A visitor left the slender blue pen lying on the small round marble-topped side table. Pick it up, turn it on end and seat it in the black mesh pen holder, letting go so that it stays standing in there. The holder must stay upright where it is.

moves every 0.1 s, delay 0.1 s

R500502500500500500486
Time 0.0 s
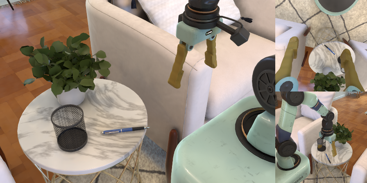C540 R529601378500600500422500437100e546513341

R497504500500498500500
R493508499500494500472
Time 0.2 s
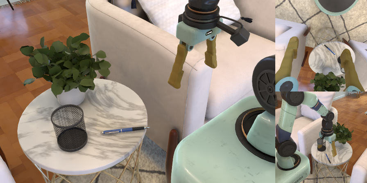C540 R529601378500600500422500437100e545513341

R489512500500490500500
R487515502500486500483
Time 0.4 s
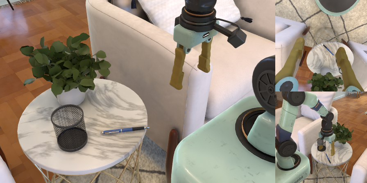C540 R527603378500600500426500433073e545513342

R484518505500483500500
R481522507500482501485
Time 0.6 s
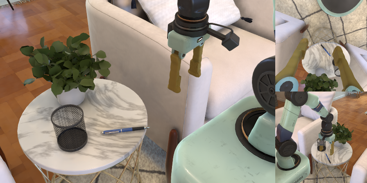C540 R524606379501600500434500425059e542514345

R479525509500481501500
R478527511500481501500
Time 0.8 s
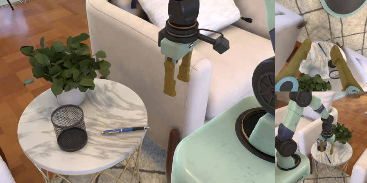C540 R519612381501600500448500415046e537519351

R478529512501481501500
R478531512501481501500
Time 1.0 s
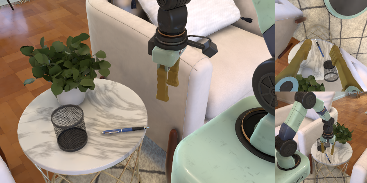C540 R515616383501600499457500410046e535521353

R478532512500481501500
R479533513500481501500
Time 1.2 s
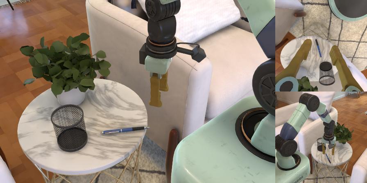C540 R510625386501600499474500403046e528529359

R481534512501481501500
R484535511501481501500
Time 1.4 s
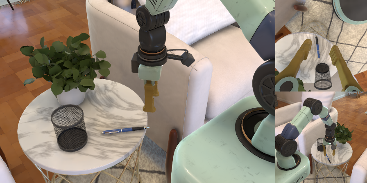C540 R506630388501600499484499401046e526533361

R487533509501482501500
R490530507501483501500
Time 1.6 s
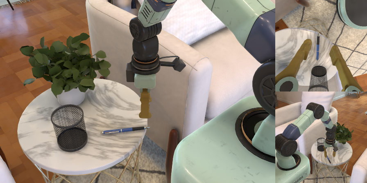C540 R503638390501600499499499400046e523539364

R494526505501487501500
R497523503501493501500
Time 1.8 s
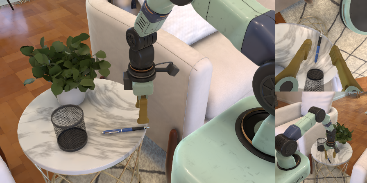C540 R501644391501600500510500401046e521545366

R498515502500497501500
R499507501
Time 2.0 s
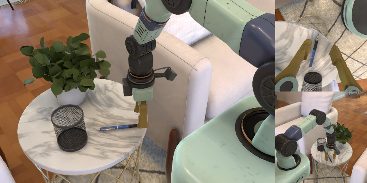C540 R501648391500600500514500401046e520550367

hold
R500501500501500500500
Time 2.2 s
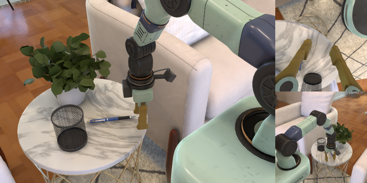C540 R501649391500600499515499401046e520551367

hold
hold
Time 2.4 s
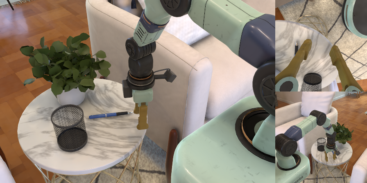C540 R501648391500600500515500401046e520551367

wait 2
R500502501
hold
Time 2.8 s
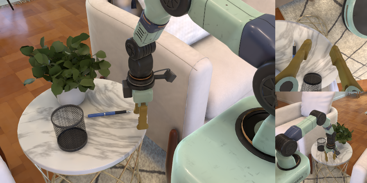C540 R501648391500600500515500401046e520551367

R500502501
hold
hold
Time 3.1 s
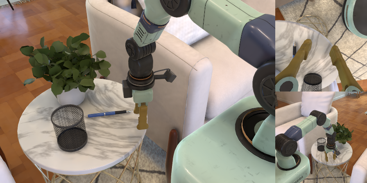C540 R501649391500600500515500401046e520551367

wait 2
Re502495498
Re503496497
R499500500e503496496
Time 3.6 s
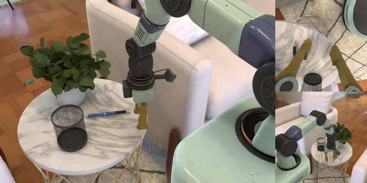C540 R501649391500600500515500401046e520551367

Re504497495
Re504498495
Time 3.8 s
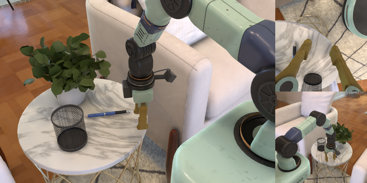C540 R501649391500600500515500401046e520552367

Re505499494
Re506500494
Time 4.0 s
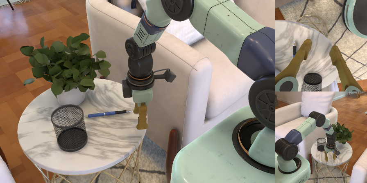C540 R501648391500600500515500401046e521552366

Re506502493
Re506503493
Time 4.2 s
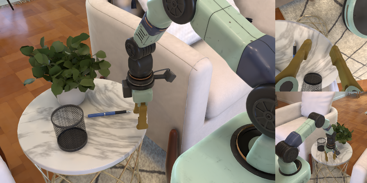C540 R500648391500600501515501401046e521553365

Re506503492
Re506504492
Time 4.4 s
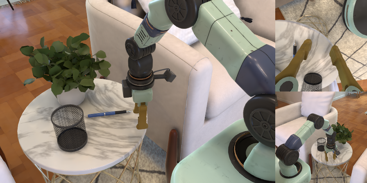C540 R500648391500600500515500401046e522555363

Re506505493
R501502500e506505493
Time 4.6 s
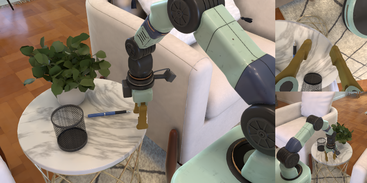C540 R500648391500600501515501401046e523556362

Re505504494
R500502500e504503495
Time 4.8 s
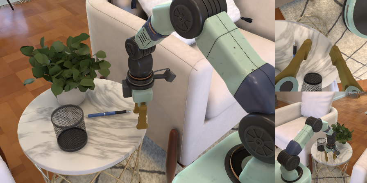C540 R501648391500600500515500401046e524558361

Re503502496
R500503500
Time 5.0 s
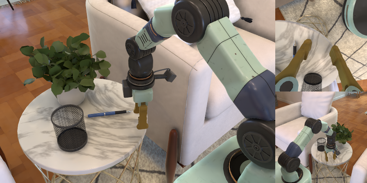C540 R501648391500600500515500401046e525560360

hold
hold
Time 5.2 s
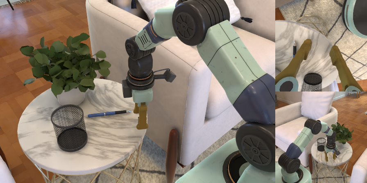C540 R501649391500600500515500401046e525560360

hold
R495501506
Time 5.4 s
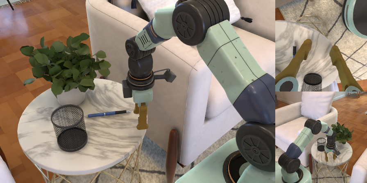C540 R501649391500600500515500401046e525560360

R489501513
R484502520
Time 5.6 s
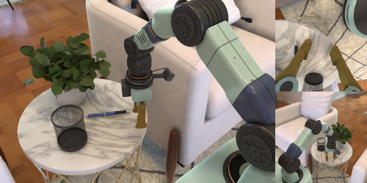C540 R499649393500600500515500401046e525561360

R481503524500499500500
R480503525
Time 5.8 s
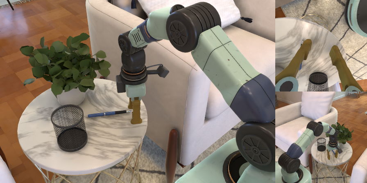C540 R494649399501600500515500401046e522568364

R481503522
R485503517501499501500
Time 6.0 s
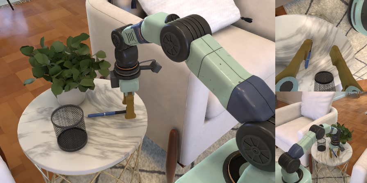C540 R491649403501600500516499401046e521572365

R490504512
R495503507
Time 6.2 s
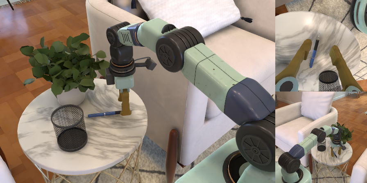C540 R489649406500600500517500401046e519579367

hold
R500501501500500500500
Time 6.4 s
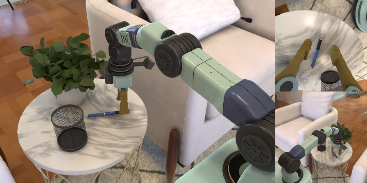C540 R488650407500600500517500401046e519583368

R500501500
hold
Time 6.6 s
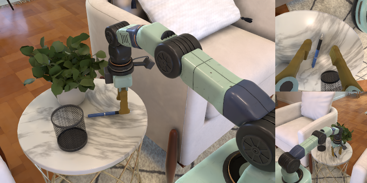C540 R488650407500600500517500401046e519583368

hold
R499509500500500500484
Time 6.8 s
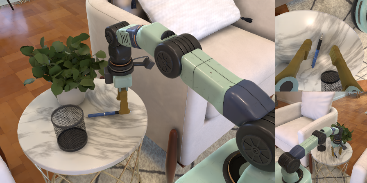C540 R488650407500600500517500401046e519583368

R499516500
R499517500500501500500
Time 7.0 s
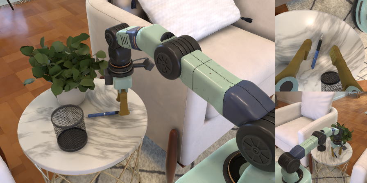C540 R488652407500600500517500401046e519584368

R499514500
R500511500
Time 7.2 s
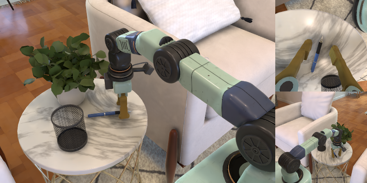C540 R487655407500600500516500401036e518586368

R500508500
R500506500
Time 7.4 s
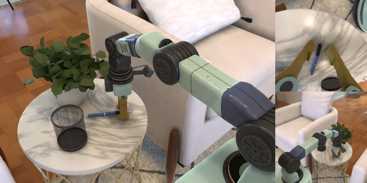C540 R488657407500600500516500401030e518588368

R499506500
R499507500
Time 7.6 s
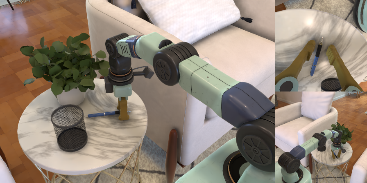C540 R488657407500600500516500401029e518588368

R499508500
hold
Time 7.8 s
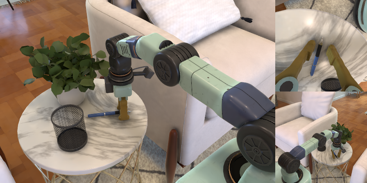C540 R488658407500600500516500401029e518588368

R500509501
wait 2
R499509500500500500490
